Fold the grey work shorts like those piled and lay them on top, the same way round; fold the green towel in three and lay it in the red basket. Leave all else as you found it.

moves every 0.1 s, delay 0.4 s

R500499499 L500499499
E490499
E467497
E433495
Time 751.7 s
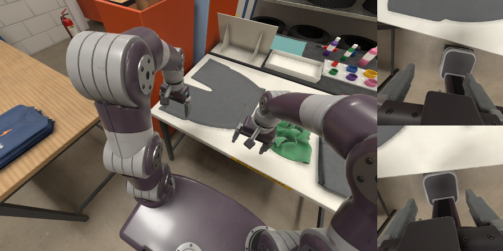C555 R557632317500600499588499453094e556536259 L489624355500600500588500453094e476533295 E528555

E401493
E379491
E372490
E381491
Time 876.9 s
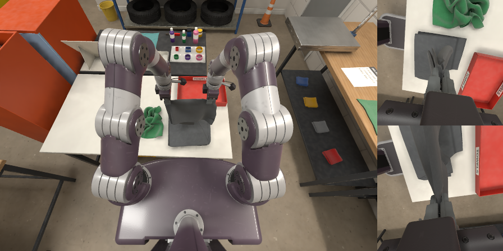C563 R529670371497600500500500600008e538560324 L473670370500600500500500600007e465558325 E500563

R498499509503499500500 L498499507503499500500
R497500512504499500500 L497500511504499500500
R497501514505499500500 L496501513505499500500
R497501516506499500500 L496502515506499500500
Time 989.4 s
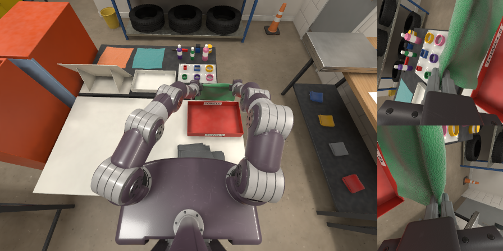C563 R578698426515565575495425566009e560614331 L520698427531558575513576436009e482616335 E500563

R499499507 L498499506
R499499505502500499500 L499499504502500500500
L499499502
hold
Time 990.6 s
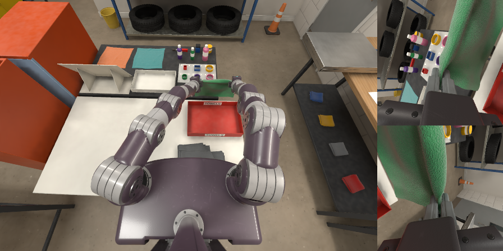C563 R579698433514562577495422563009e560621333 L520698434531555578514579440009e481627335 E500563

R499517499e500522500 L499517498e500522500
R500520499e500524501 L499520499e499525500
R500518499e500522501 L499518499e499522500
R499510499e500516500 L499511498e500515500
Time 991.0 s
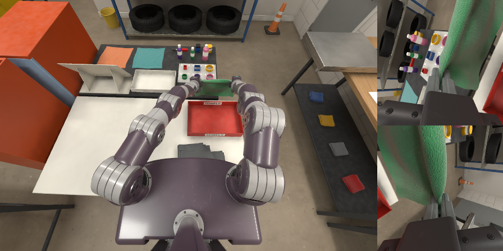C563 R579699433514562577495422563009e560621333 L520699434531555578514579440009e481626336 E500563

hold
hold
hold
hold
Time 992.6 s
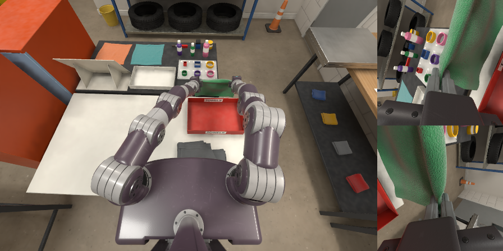C563 R579698433514562577495422563009e560621332 L520698434531555578514579440009e481626335 E500563

hold
hold
hold
hold
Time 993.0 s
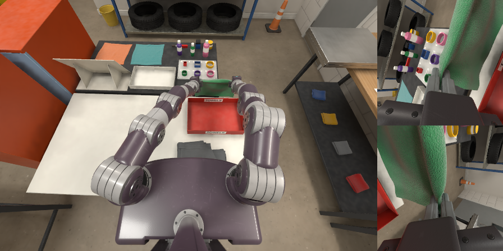C563 R579698433514562577495422563009e560621332 L520698434531555578514579440009e481626335 E500563

hold
hold
hold
R499501495500500500500 L499501494499500500500
R499504491499500500500 L499504489498500500500
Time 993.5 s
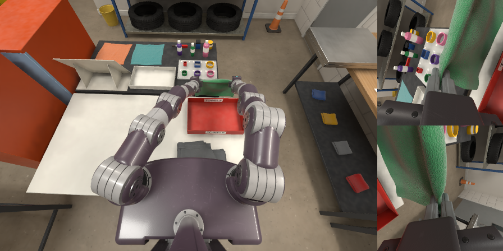C563 R579698433514562577495422563009e560621332 L520698434531555578514579440009e481626335 E500563

R499505488498500500500 L499505487498500500500
R500506486498500500500 L499507486497500500500
R500507485498501500500 L499507484496500501500
R499508484497501500500 L499508483496501501500
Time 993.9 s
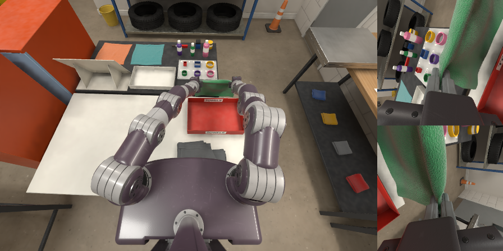C563 R579700431514563577495423564009e560620332 L520699432531556577513578439009e481625335 E500563

R499508483497500500500 L499508482496501501500
R500508482497500500500 L498508481496500501500
R500508480496500500500 L499508480495500501500
R499508479495500501500 L499509479494501501500
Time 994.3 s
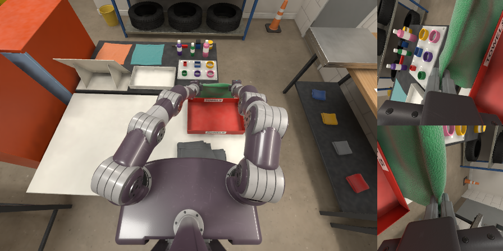C563 R579703425514566574496426567009e560619331 L520703426530560574512575435009e482621335 E500563

R499508478494500501500 L499508477494501501500
R499508477493500500500 L499507476494500501500
R499508476493501500500 L499507476493500501500
R500508476493501501500 L499509476493501502500
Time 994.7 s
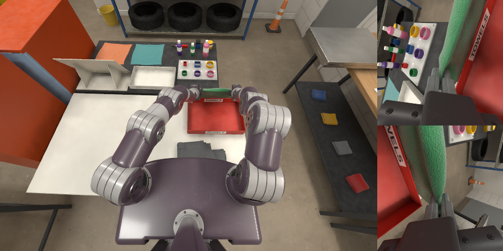C563 R578707417514570570496430571009e560616329 L519707419530565570510570430009e483617335 E500563

R500509477493500501500 L499509477493501502500
R500510478493500501500 L499510477493500502500
R500512479493500501500 L499512478493500502500
R499514479493500501500 L499514480493501502500
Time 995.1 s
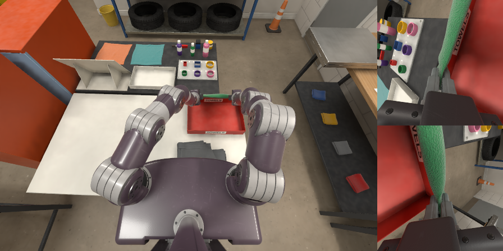C563 R578711408513576563497437577009e561613327 L519711409528572563509564423009e485613334 E500563

R499515481494500501500 L499515481494501501500
R499515482494500500500 L499515482494500501500
R499514483494501500500e502504504 L499515483494500502500
R499514484494501501500e502503507 L499515484494500502500
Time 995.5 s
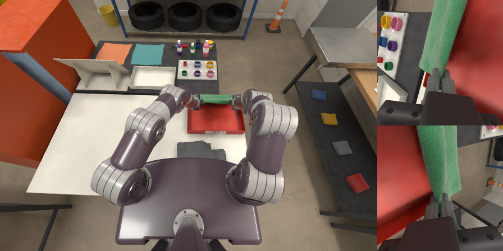C563 R578717399512582556498444583009e562613327 L519716400526579555506556417009e486612333 E500563

R500514485494500501500e503504506 L500514485495500502500
R500513486495500500500 L500513486495500502500
R500512487496500500500 L500512487496500501500
R500511488496500501500 L499511488496501501500
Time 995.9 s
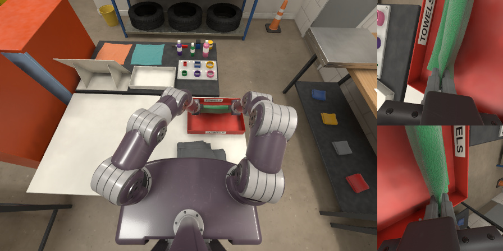C563 R578723392511587549499451587009e562614328 L519723393524584548505549413009e487615332 E500563

R500510489496500501500 L499510489496501501500
R500509490497500500500 L500509490497500501500
R500509491497500500500 L500509491497500501500
R499507492e502504505 L500507493498500501500
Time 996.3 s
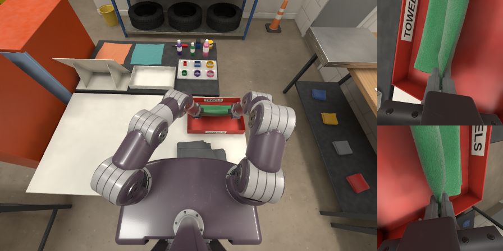C563 R578729387511590543500457590009e563616328 L519728388523588543503543410009e488617331 E500563

R499503495e502501505 L500504495
R500501498499500500500
R500499499
hold
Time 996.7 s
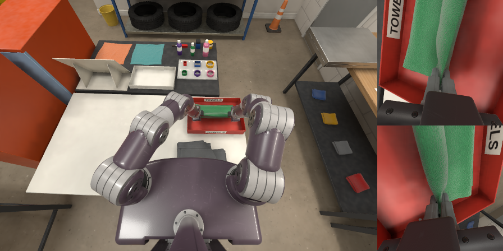C563 R578733384510591540500460592009e563618329 L519732385521590539502539408009e489620331 E500563

hold
hold
R500500497 L499501497499500500500
R500503494499500500500 L499503494
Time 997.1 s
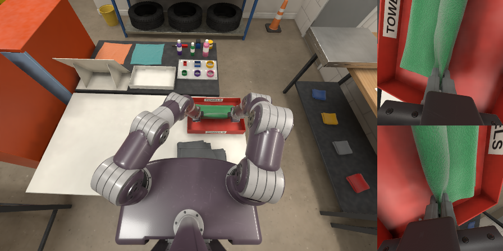C563 R578733384510591540500460592009e564618329 L519733385521590539502539408009e489620331 E500563

R500505492 L500504492499500500500
R500505491499500500500 L500504491
R500504491 L500505491499500500500
R499504492498500500500 L500505491
R499504492 L500504492
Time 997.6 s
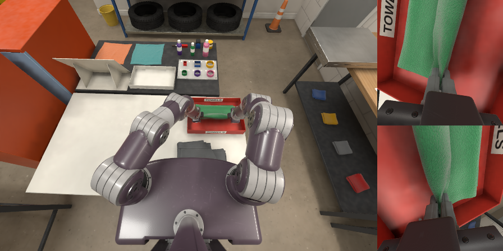C563 R578735382510591539500461592009e564619329 L519734383521590538502538408009e489621330 E500563

R499503493 L499503493
R500502494 L499502494
R500501495 L500501495
hold
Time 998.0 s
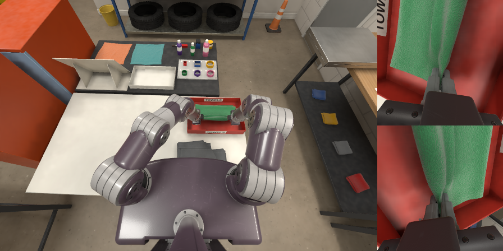C563 R578737379510592538500462593009e564620329 L519737380521590537502538407009e490622330 E500563

L500500498
hold
hold
R500499498500500500510 L500499498499500500510
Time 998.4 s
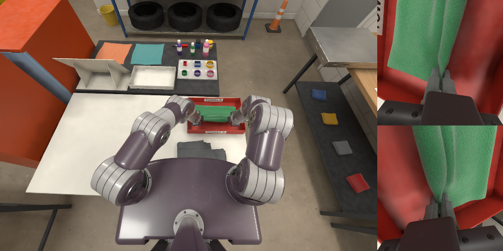C563 R578737378510592538500462592009e564621328 L518737379521590537502538407009e490622329 E500563

R500498497500500500512 L500498498499500500513
L500497498
R499497499500500500511 L500497498500500499510
R499497499 L499497498
R499496499 L499497498
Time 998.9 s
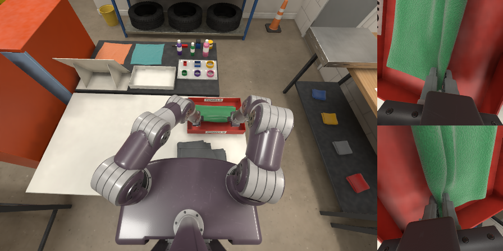C563 R578738377510592538500462592021e564620328 L518737378521591537502537407022e490622329 E500563

R499495498 L499496497
R499495496 L500496496
R500494495 L500494495
R500492494 L499492494500500500503
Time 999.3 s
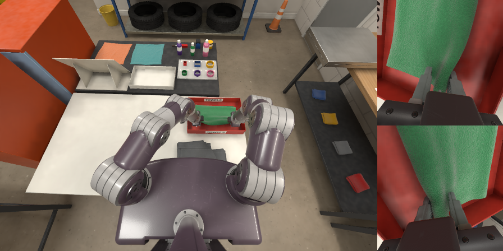C563 R578737377510592538500462593032e564619328 L519737378522591536503537407032e490621329 E500563

R499490495 L499491494
R499490494 L499490494
R499490495 L499490494
R499489495 L500489495
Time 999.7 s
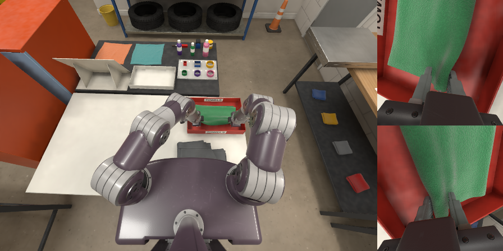C563 R578734375510592538500462592032e565617328 L518734376522591536502537407035e491618329 E500563

R499490495 L500490496
R499492496500500499500 L499492496
R499494498 L499495497
hold
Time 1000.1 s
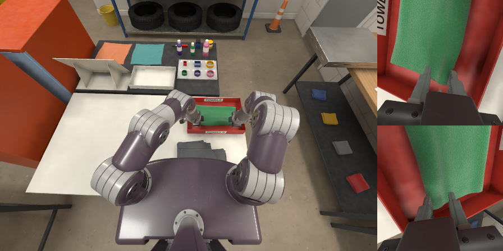C563 R578730374510592538500462592032e565612327 L518730374522591536503537407035e491613329 E500563

hold
hold
R500494498501500500504 L499493498
R500488496501500500508 L499488496501500499505
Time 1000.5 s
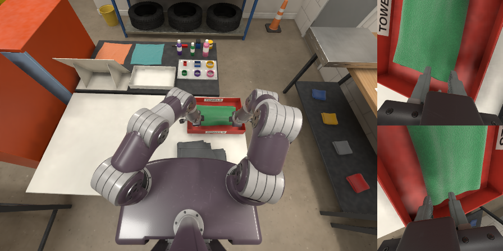C563 R578728373511592538500462592032e565610327 L518728374521591536502537407035e492611329 E500563

R499484495501500499500 L499484495
R499482495502500499504 L498482495501500499509
R500480495502500499500 L497480494501500499500
R501478494502501499504 L496479494501500499505
R500477493502501499500 L495477493502500499500
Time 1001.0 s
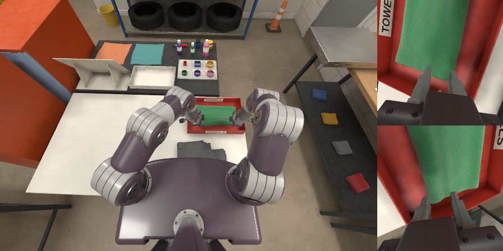C563 R578725372511592539500461592040e564606325 L518725373522590537503537407040e492607328 E500563

R500476493502500499504 L494476493502500500503
R502475492502500498500 L492475493503500500500
R503474493503500498503 L490475492503500500504
R504474492503500498500 L487475492503499500500
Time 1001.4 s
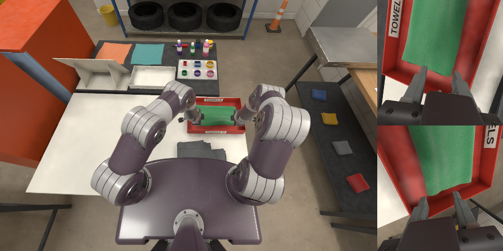C563 R578717370512590542500458591048e564598323 L517717371523589539503539408049e491598327 E500563

R506474492503500497504 L484475492503499501503
R507474492503501497500 L481474493503500501500
R508475492502501498500 L479475492503500500503
R508475493502500498500 L478476493504499500500
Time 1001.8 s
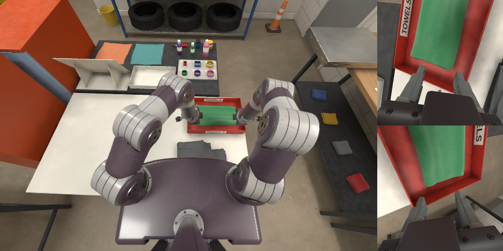C563 R579706367514588545499455589055e564588319 L514706368523587543503543410056e489587324 E500563

R508477493502500497505 L478478493503499500500
R509479493502501498500 L479479493503500500500
R509481493502501498500 L479482493502500501504
R508483494502500498500 L481484495502499501500
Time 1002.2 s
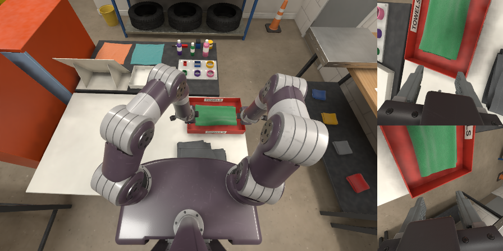C563 R583696364518586548497451587059e565579314 L506695365523585547504547412062e483577322 E500563

R506485494 L484486496502499500500
R503491496501500499500 L490492497
L496497498
hold
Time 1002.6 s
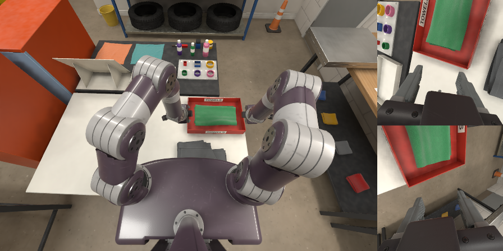C563 R587687361521584551496449586064e566573309 L497687363522584550504551414066e477569319 E500563

hold
hold
hold
hold
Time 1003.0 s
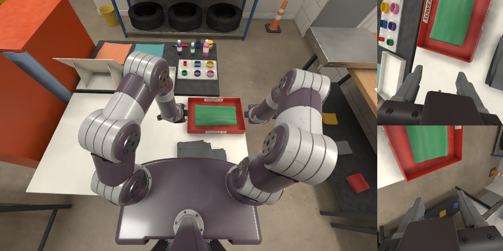C563 R588684361522583552496448585064e566571308 L494684362522583552505552415066e476568319 E500563

hold
hold
hold
hold
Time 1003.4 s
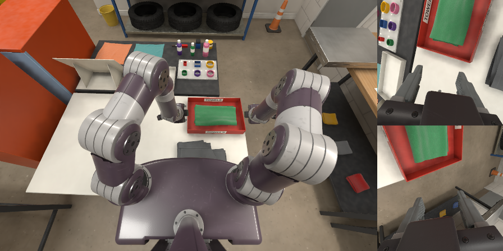C563 R588684360522583552496448585064e566571308 L494684362522583552505552415066e476568318 E500563

hold
hold
hold
hold
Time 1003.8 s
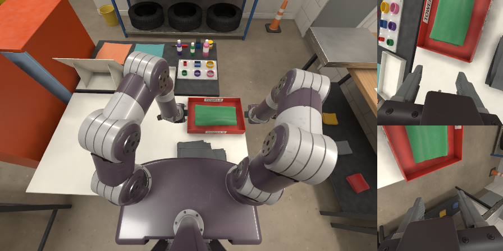C563 R588684360522583552496448585064e566571308 L494684362522583552505552415066e476568318 E500563

hold
hold
hold
hold
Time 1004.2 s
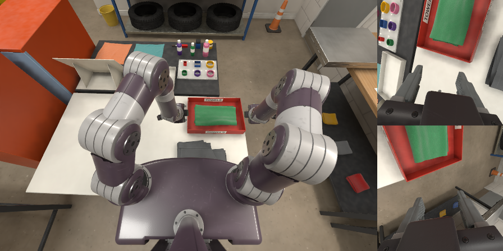C563 R588684360522583552496448585064e566571308 L494684362522583552505552415066e476568318 E500563

done
